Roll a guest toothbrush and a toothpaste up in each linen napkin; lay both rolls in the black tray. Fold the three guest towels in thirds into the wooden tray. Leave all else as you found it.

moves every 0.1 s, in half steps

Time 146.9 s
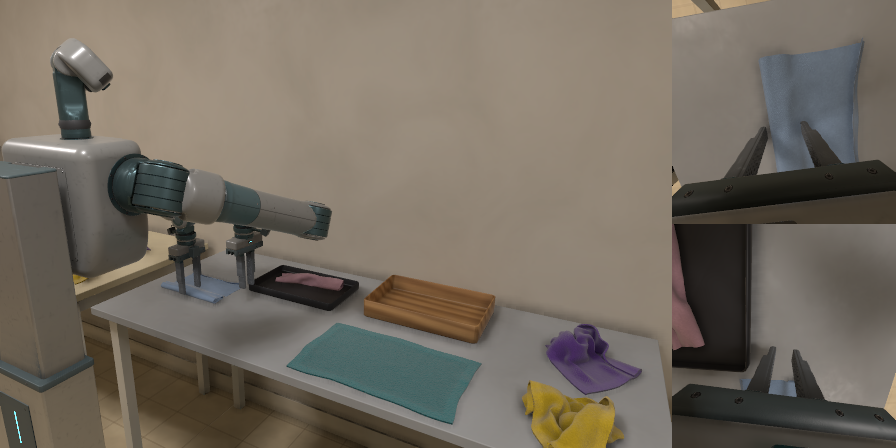C517 R424668631500600500446500416030e483592569 L370681649500600500549500587062e294578664

L501518496
L500510496
hold
hold
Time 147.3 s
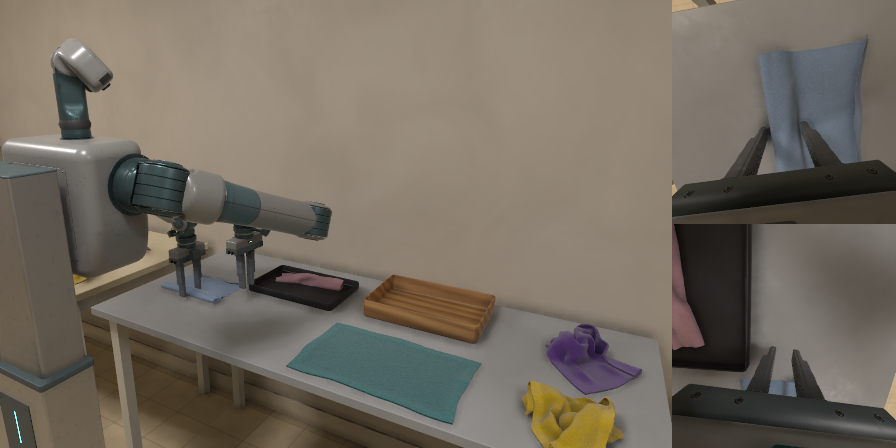C517 R424668631500600500446500416030e483592569 L370683649500600500549500587062e295579664

hold
L499498497500500500497
hold
L499498497500500500497
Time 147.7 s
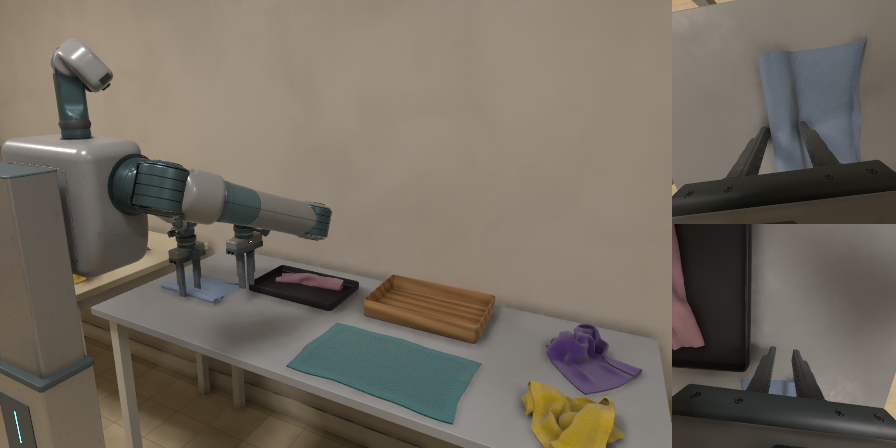C517 R424668631500600500446500416030e483592569 L370683649500600500549500587056e295579664

hold
L501498498502500501497
hold
L501498498500500500497
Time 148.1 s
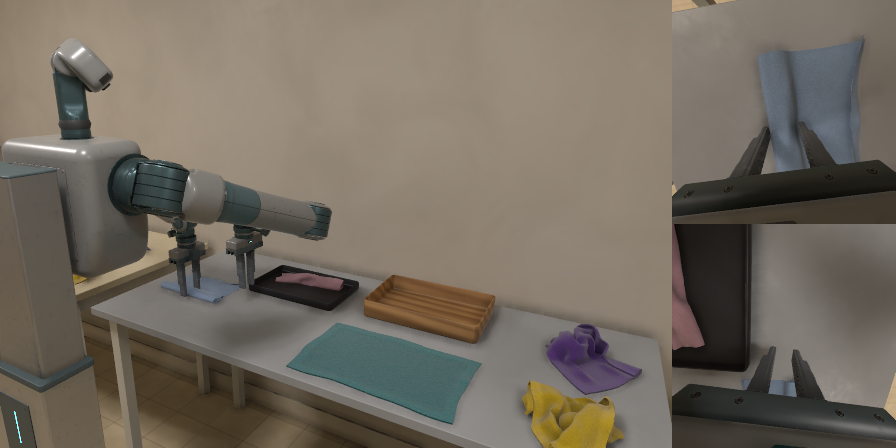C517 R424668631500600500446500416030e483592569 L370683648500600500549500587050e295579664

hold
L499498497500500500497
L499498497
L499498497500500500497
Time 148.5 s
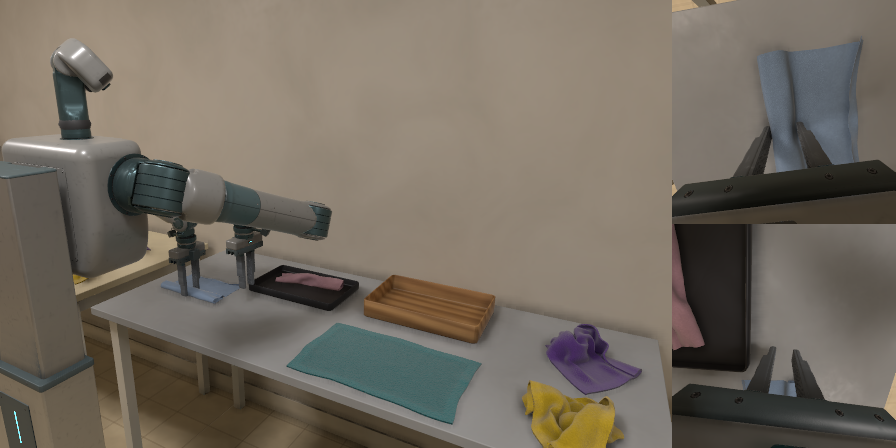C517 R424668631500600500446500416030e483592569 L370683648500600500549500587044e295579664

hold
L501498498500500500497
hold
L501498498500500500497
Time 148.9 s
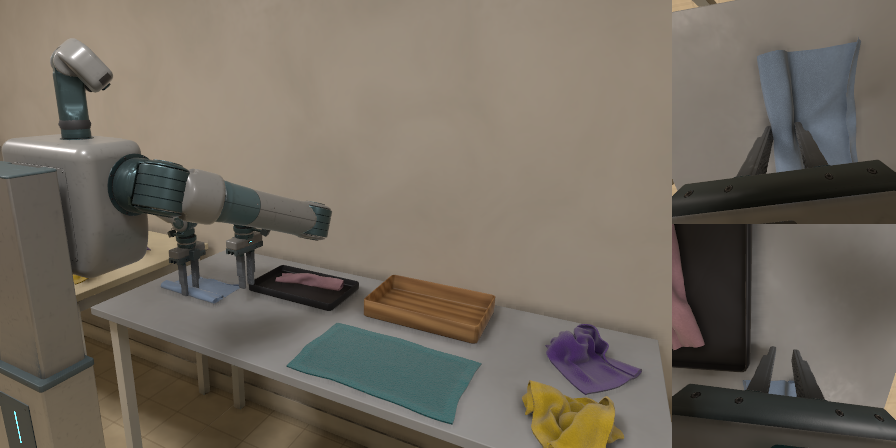C517 R424668631500600500446500416030e483592569 L370683648500600500549500587038e295579664

hold
L499498497500500500497
hold
L498498499500500500497
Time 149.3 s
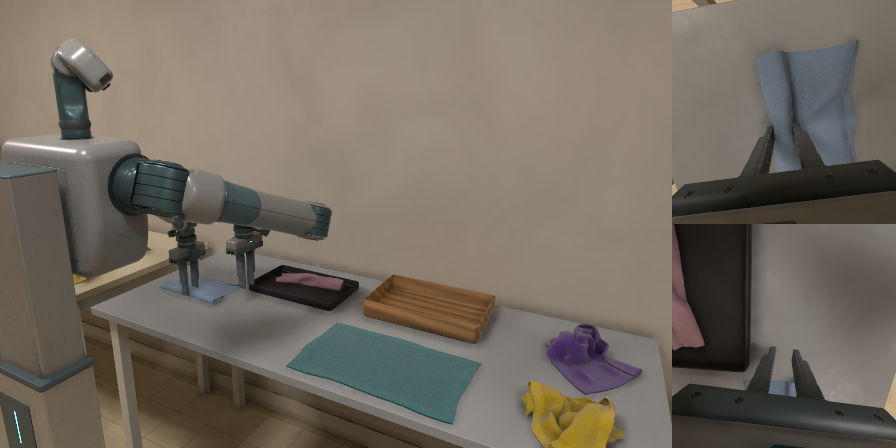C517 R424668631500600500446500416030e483592569 L370683648500600500549500587032e295579664

hold
L500498500500500500497
L501498498
L499498497502500501497
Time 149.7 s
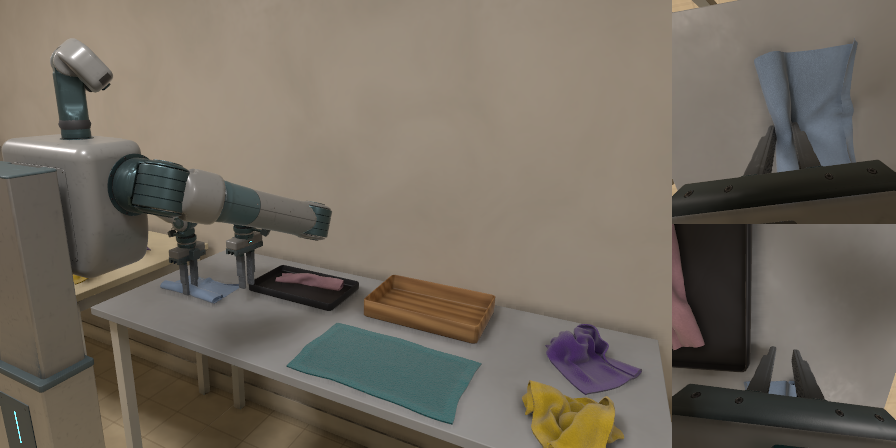C517 R424668631500600500446500416030e483592569 L370683649500600499549501587027e295579664

hold
L499498497500500500497
hold
L501500498500500500497
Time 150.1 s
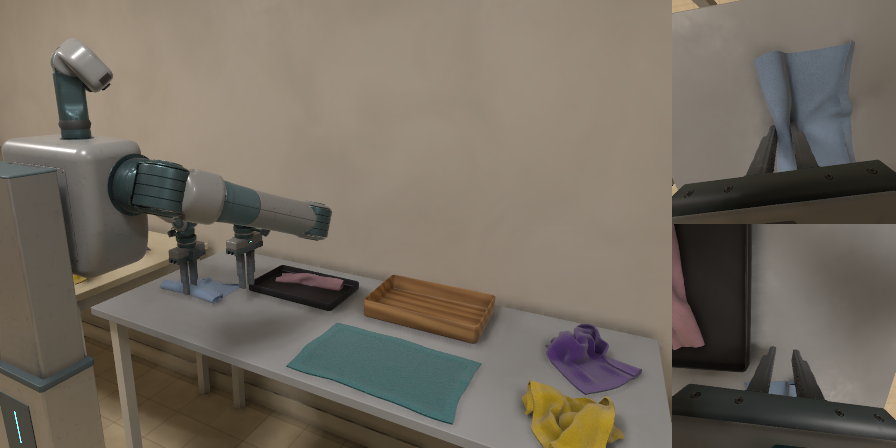C517 R424668630500600500446500416030e483592569 L370683649500600500549501587023e295578664

hold
L501500498500500500497
hold
L501500498500500500497
hold
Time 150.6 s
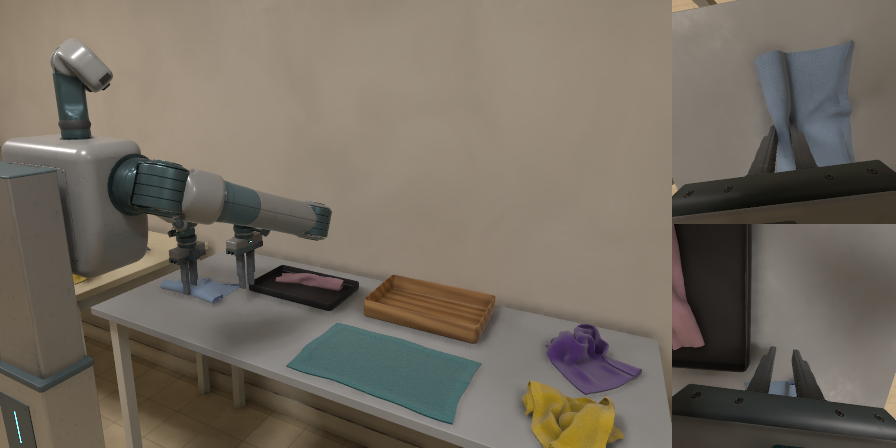C517 R424668631500600500446500416030e483592569 L370683648500600500549501587023e295579664

hold
L497488497
L496476494
L494460489
L493450486
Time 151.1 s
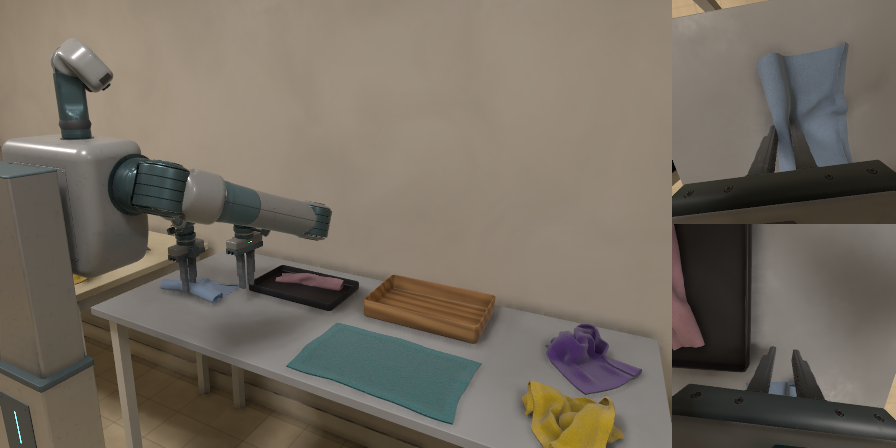C517 R424668631500600500446500416030e483592569 L369680648500600500549501587023e294577664

L491444484
L490444481
L490446477
L489446474
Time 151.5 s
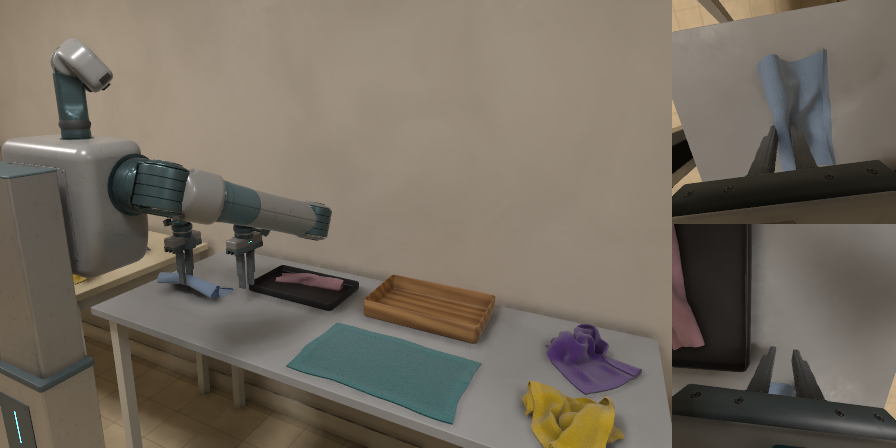C517 R424668631500600500446500416030e483592569 L368671645500600500549500587023e292573665

L486446471
L485446468e488466504
L484448470
L484452470
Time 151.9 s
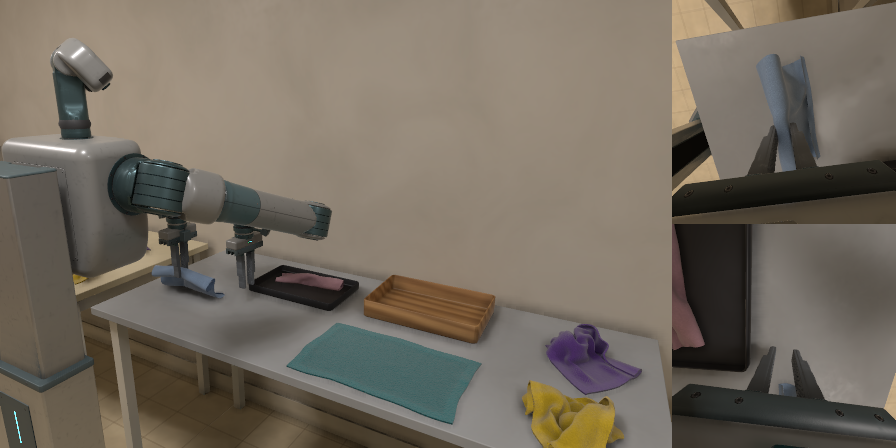C517 R424668631500600500446500416030e483592569 L365663640500600500549500587023e289568665

L483454467
L484454466500500500500
L482452465
L482452465
